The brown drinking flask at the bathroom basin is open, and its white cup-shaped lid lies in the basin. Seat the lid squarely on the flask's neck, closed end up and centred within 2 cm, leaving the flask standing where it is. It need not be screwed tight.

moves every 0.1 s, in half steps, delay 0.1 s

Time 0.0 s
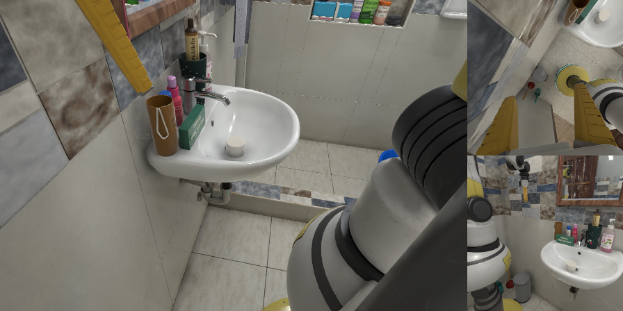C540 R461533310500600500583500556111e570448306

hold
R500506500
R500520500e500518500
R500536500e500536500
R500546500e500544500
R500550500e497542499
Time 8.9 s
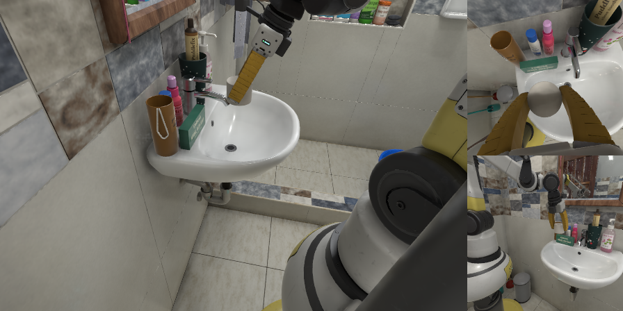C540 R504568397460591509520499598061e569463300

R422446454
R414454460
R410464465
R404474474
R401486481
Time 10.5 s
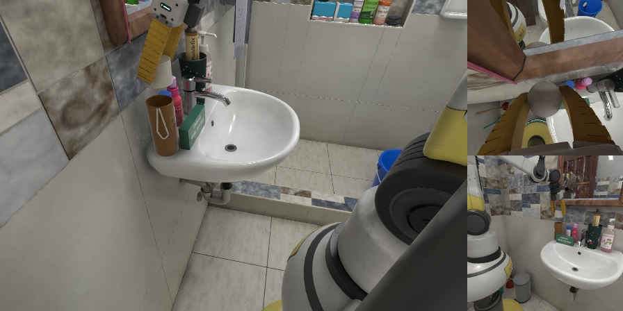C540 R461553384459591508519500598061e565463307

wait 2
R500518500501500509500
R500534500504500519500
R506536498504500524500
R511528498503500522500
R509524499503500518500
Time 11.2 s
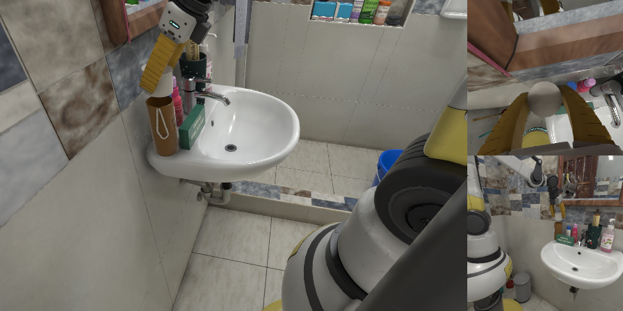C540 R461559384449585510519500598061e567463306

R504518499502500511500
R500514500
R498510501
R491506501
R487502502
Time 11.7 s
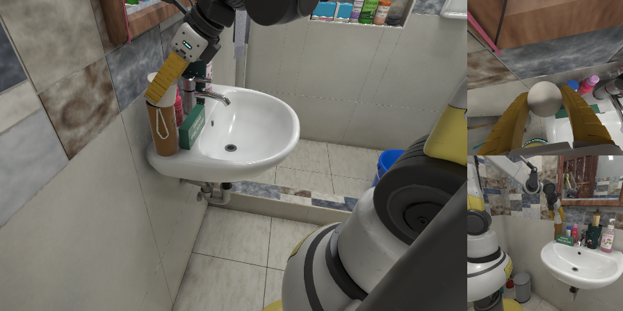C540 R463564384441580512519500598061e567463306

R487502502498500494500
R491504501497500485500
R493506500496500481500
R494504502496500481500
R497506502497500482500
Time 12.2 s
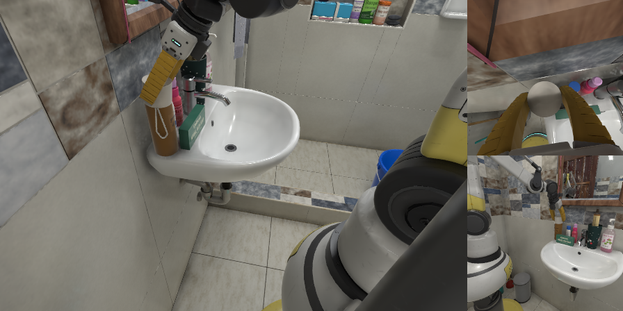C540 R460565384449585510519500598061e563463309

R498508501497500482500
R502508499
R504508499
hold
hold
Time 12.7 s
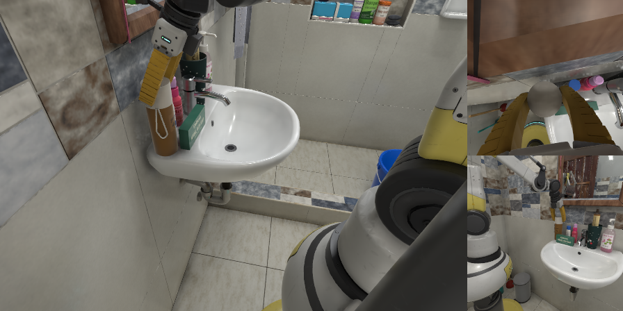C540 R460566384458590509520500598061e560463312

hold
R502504499
R502502499499500498526
hold
R500502500
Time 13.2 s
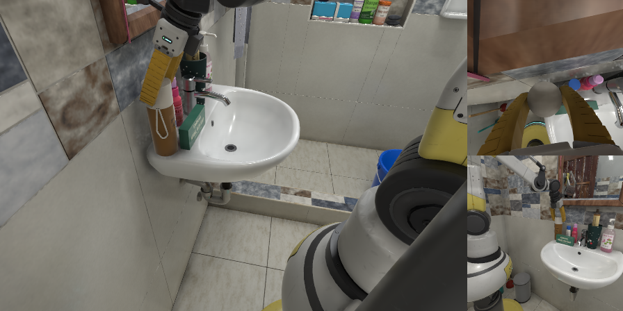C540 R460566384458590508520500598061e560463311

hold
hold
R500500500
R503496501
R513480498
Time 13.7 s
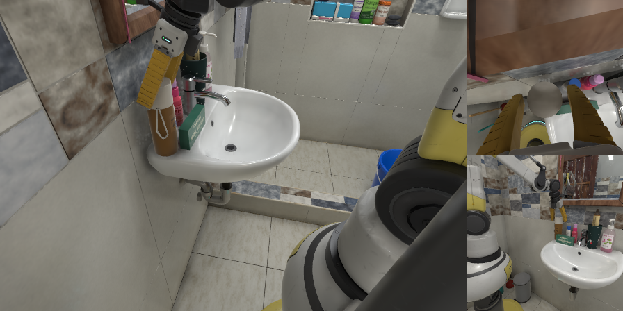C540 R460566384459591508520500598088e560463312

R525460495
R545440491
R561432490
R571438487
R573448486
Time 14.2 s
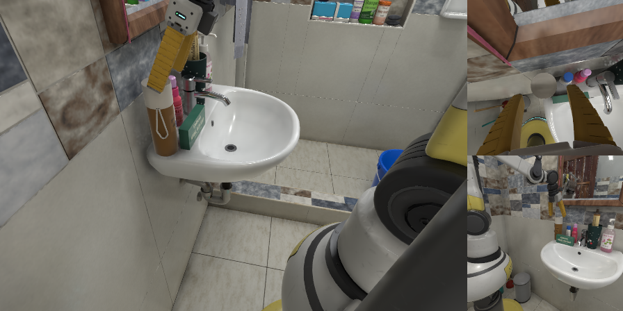C540 R469554382459591508519500598088e570463302

R564464487
R549476490
R527488496
hold
hold
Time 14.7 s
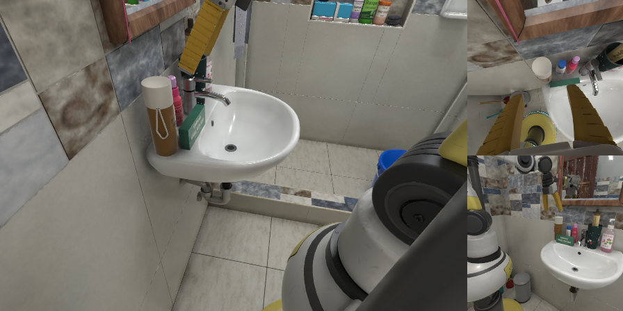C540 R484545379458591508520500598088e579465290

hold
R502500499
hold
hold
hold
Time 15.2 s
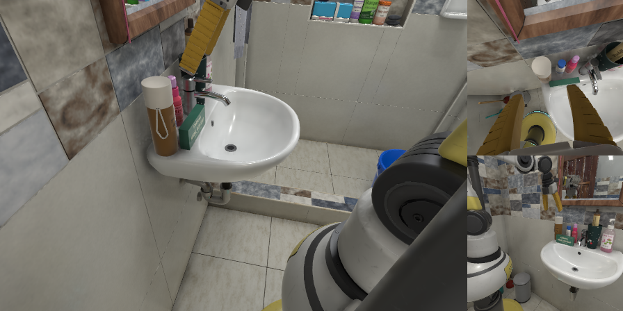C540 R484545379459591508520500598088e580465290

hold
hold
hold
hold
hold
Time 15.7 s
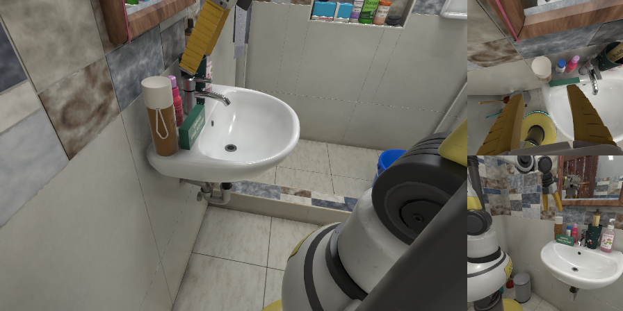C540 R484545379459591508520500598088e579465290

hold
hold
hold
hold
hold
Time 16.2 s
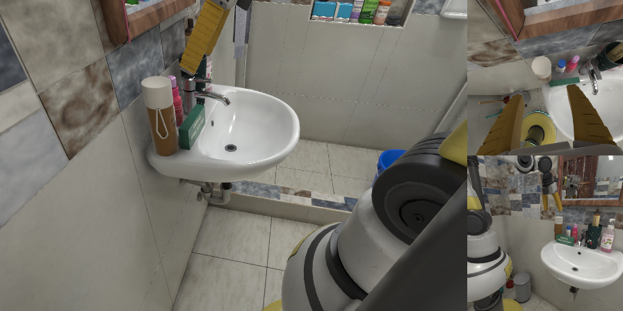C540 R484545379459591508520500598088e579465290

done
